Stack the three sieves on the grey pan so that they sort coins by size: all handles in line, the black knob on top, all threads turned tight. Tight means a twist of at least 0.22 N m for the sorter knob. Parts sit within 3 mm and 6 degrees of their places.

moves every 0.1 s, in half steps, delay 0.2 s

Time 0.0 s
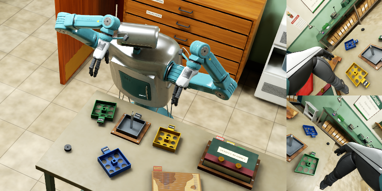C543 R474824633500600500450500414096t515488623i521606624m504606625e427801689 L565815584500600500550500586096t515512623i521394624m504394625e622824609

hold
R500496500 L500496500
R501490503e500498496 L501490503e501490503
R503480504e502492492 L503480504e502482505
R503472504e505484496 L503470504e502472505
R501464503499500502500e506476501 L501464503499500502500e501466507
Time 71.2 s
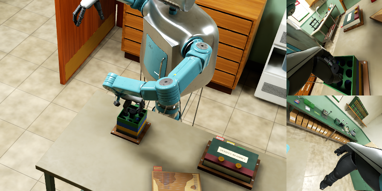C543 R462757632500600500413500451096t515488623i521606624m504606625e464749701 L515854592500600500409500459042t515481624i521425625m504425625e545783553

L502500501500388500500
L502500501500388500500
L504502502500390500500e597494477
L501500503500392500500
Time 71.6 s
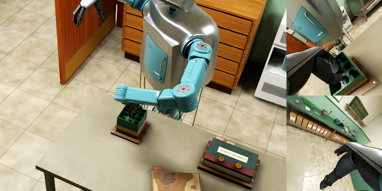C543 R462757632500600500413500451096t515488623i521606624m504606625e464749701 L516854593501600499469500405042t516481624i521424625m504425625e562783545

L501500503499394502500t500499500i500501500m500501500
L500500504499414502500t500493500i500507500m500507500
L498498504502440501500t500488500i500512500m500512500
L497498501502466501500i500512500m500512500e518490500
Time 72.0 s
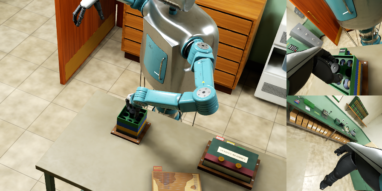C543 R462757632500600500413501451096t515488623i521606624m504606625e464749701 L516855593501600499545499411041t516481624i521425625m504425625e582782542

L500500500502486501500t500490500i500505500m500507500
L500500500t500499499i500502499m500500499
Lt501495498i500504498m501501498
Lt501491497i500506498m501503498
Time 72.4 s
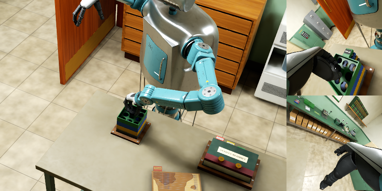C543 R462757632500600500413500451096t515488623i521606624m504606625e464749701 L516854593500600500564500423026t515474625i521433626m504433627e588780542

L500500500498512499500
L501500498498530499500t501490498i499507498m500505499
L502502496499558497500
L502500496501586498500t500491498
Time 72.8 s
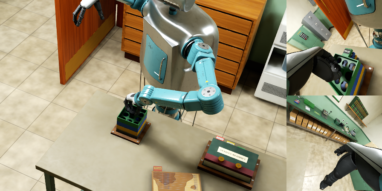C543 R462757632500600500413500451096t515488623i521606624m504606625e464749701 L516854593500600499558499419026t516474624i521433625m504432625e587780542

L501500498503602499500i500508498
L499500497503610499500e405506514
L499500497500612500500
L499500497500612500500e401498531
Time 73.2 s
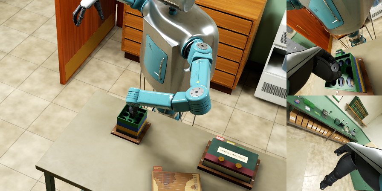C543 R462757632500600500413500451096t515488623i521606624m504606625e464749701 L516854593501600500498500400025t516473624i521433625m504433626e575783542

L499500497500610500500
L498500499500610500500e418494537
L498500499500610500500
L498500499498610499500e435490539
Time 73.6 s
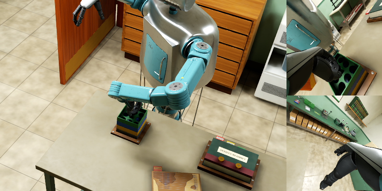C543 R462757632500600500413500451096t515488623i521606624m504606625e464749701 L515854593500600500425500434025t516473624i521433625m504433626e555783548

L498500499498610499500
L498500499500610500500e456486534
L500500500500610500500
L500500500500610500500e475482523
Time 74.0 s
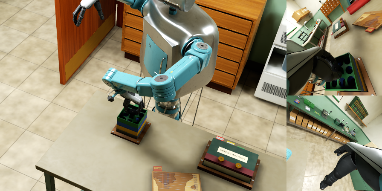C543 R462757632500600500413500451096t515488623i521606624m504606625e464749701 L515855592501600500400501510025t516474624i521433625m504433626e541782557

L499500502501592498500
L499500502501564498500i500505499
L500500500500538500500t500496499i500503499m500502499
L500500500500520500500t499500500i499500500m500499500
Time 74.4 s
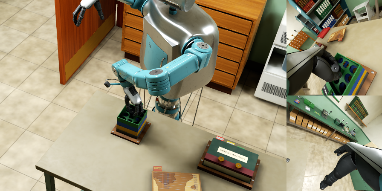C543 R462757632500600500413500451096t515488623i521606624m504606625e464749701 L515855593501600500432501574025t516474624i521434625m504434626e535778561

L500500500500496500500t500501500i500499500
L500500500500474500500t500501500i500498500m500498500
L501500498500444500500t500502500i500498500m500498500e505506494
L501500498500412500500t500503500i500497500m500497500
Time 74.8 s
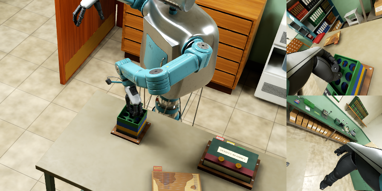C543 R462757632500600500413500451096t515488623i521606624m504606625e464749701 L515854593501600500438501579028t516476624i521433625m504432626e535778562

L503500499500394500500t500506500i500493500m500493500
L503500499500388500500e532514473
L503500499499388502500t499503500
L503500499499388502500e552508464
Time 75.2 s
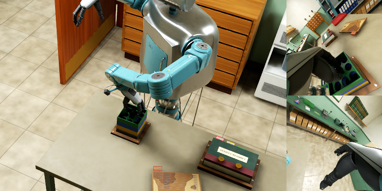C543 R462757632500600500413500451096t515488623i521606624m504606625e464749701 L515854593501600500406501535035t516479624i521429625m504429626e538781559

L503500499500390500500
L503500499500390500500e569504461
L502500501500390500500
L502500501500388500500e587500466
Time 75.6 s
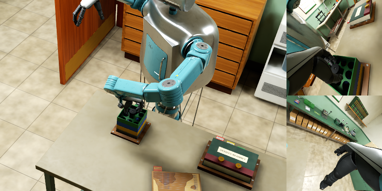C543 R462757632500600500413500451096t515488623i521606624m504606625e464749701 L515854592500600500417500445042t515482624i521425625m504424626e548783552

L504500502500388500500
L504500502500390500500
L501502503500392500500e594494483
L499500502499392502500
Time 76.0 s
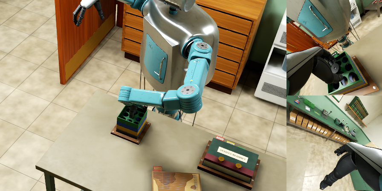C543 R462757632500600500413500451096t515488623i521606624m504606625e464749701 L516854593501600499485499401042t515482624i521425625m504424626e567783544

L499498502499408502500t500493500i500505500m500506500
L500496504502434501500t500488500i500511500m500512500
L498498504502460501500t500488500i500512500m500513500
Li500509500m500505499
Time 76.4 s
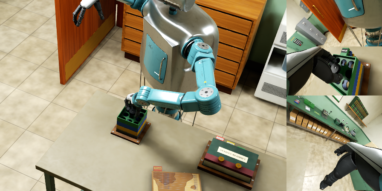C543 R462757632500600500413500451096t515488623i521606624m504606625e464749701 L516854593500600499554499416036t515479624i521427625m504427626e585781542

Lt501497499i500499499m500500498
L501502498t501493498i499501499m500501498
Lt501490497i499503498m500502498
Lt501491498
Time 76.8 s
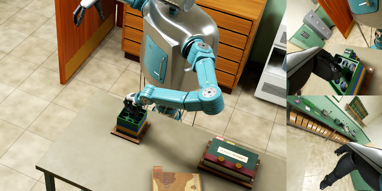C543 R462757632500600500413500451096t515488623i521606624m504606625e464749701 L516854593500600500563500423027t515474625i522433626m504432625e588781542

L500500500500502500500t501488497i500509498m501507499
L500500500500514500500t502480494i500514497m501509498
L500502500501534498500e476494499
L499502497501562498500t502479494i499513496m500509497
L500502496500586500500t502478493i499513496
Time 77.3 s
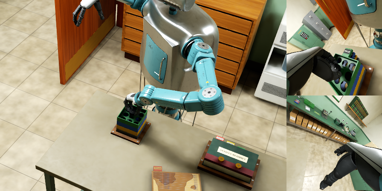C543 R462757632500600500413500451096t515488623i521606624m504606625e464749701 L516854593500600500560500420025t515473624i522433625m504433626e587781542

L501502498500598500500t502476492i499515495m500510497
L499502497500602500500t501476492e410506515
L499502497501602498500
L499502497500602500500e410500526
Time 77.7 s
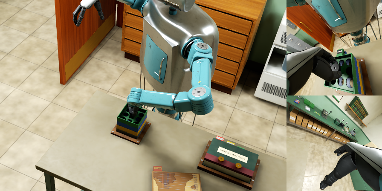C543 R462757632500600500413500451096t515488623i521606624m504606625e464749701 L516854593500600500508500400024t516472624i522434625m504433625e575782542

L498502499500600500500
L498502499500600500500e417496536
L498502499500600500500
L498502499498598499500
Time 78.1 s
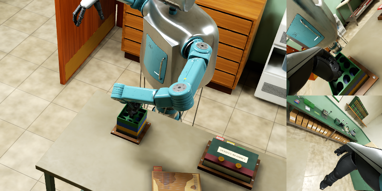C543 R462757632500600500413500451096t515488623i521606624m504606625e464749701 L515854593500600500437500422024t516472624i522434625m503434626e556783548

L498502499498590499500e451492531
L499500497500582500500t497476492m501508497
L499500497500578500500
L498502499500576500500e474488520
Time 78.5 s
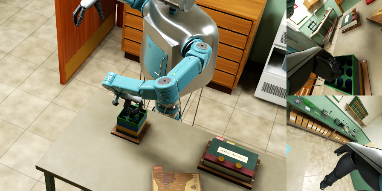C543 R462757632500600500413500451096t515488623i521606624m504606625e464749701 L515854593501600500402501482023t519472624i522434625m503435625e543782555

L499502502500572500500t494476492
L500500500500568500500
L498500499500562500500
L498500499500558500500t492477492i499516495e490486511
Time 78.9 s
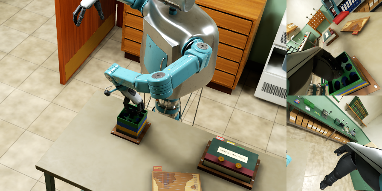C543 R462757632500600500413500451096t515488623i521606624m504606625e464749701 L515854593501600500407501536023t520472624i521433625m503435625e537780559

L498502499500550500500
L498502499500540500500t490477491
L497500501502528501500
L498500499502518501500t487477491
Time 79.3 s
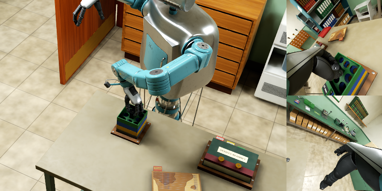C543 R462757632500600500413500451096t515488623i521606624m504606625e464749701 L515854593501600500427501568023t522472624i521433625m503435625e535778561

hold
Lt485477491i500517494m502507497
hold
hold
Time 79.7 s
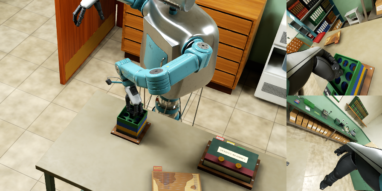C543 R462757632500600500413500451096t515488623i521606624m504606625e464749701 L515854593501600500440500580022t523471624i520432625m503436625e535777561

Lt495489497i501509498m501503499
Lt500499500i500500501m499500500
Lt500501500i500499500m500499500
Lt499502500i500499500m500498500
Lt499502500i500498500m501498500
Lt499503500i500497500m500497500
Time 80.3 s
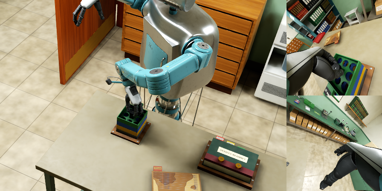C543 R462757632500600500413500451096t515488623i521606624m504606625e464749701 L515854593501600500440500580025t524473624i520431626m502434625e535777561

Lt495509500i500492500m501490500
Lt494510500m501487499
Lt494508500i501495499m501491499
Lt496504500i501498500m501497500
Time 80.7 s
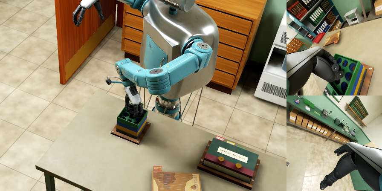C543 R462757632500600500413500451096t515488623i521606624m504606625e464749701 L515854593501600500440500580038t521479624i520425626m503427626e535777561

Lt497501500m500501500
hold
L500492500t499505500i500495500m500495500
L500478500t499511500i500489499m500489500e501478503
L499452502t499512500i500488499m500488500e504446506
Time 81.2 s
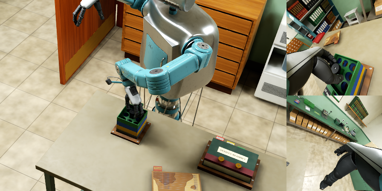C543 R462757632500600500413500451096t515488623i521606624m504606625e464749701 L515854593501600500440500580047t516484624i521422626m504422625e535777561

L499424502i500492500e510432507
L500420500t500504500e515444501
L501440498e517464497
L501466498
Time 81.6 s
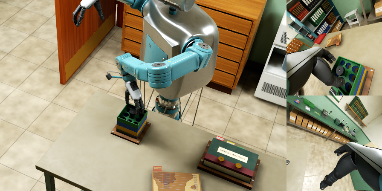C543 R462757632500600500413500451096t515488623i521606624m504606625e464749701 L514844593500600500440500580071t515495624i521410625m504410625e536768562

L500488500
hold
hold
hold
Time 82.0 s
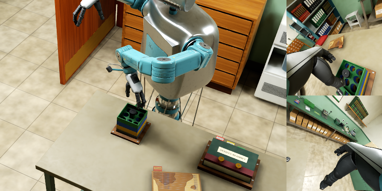C543 R462757632500600500413500451096t515488623i521606624m504606625e464749701 L515836593500600500440500580073t515497624i521409625m504409625e539763562

hold
hold
hold
hold
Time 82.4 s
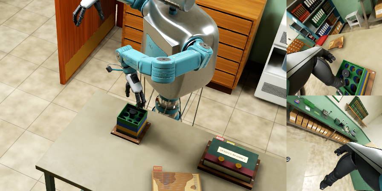C543 R462757632500600500413500451096t515488623i521606624m504606625e464749701 L515836593501600500440500580073t515497624i521409625m504409625e539763562

hold
hold
hold
hold
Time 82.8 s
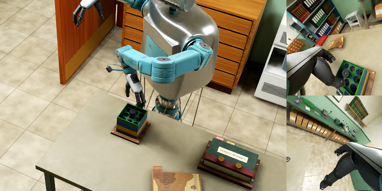C543 R462757632500600500413500451096t515488623i521606624m504606625e464749701 L515836593501600500440500580073t515497624i521409625m504409625e539763562

done
